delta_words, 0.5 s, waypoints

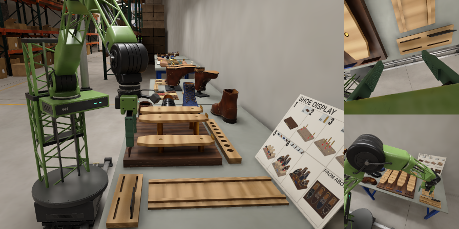R -125 303 762, 0 100 1, 6 1 -100, 100. Base. Camera 467, 0 29 96, 100 -1 0

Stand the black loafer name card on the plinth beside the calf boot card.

R right 16 down 15 near 118 ccw 1 B500500500
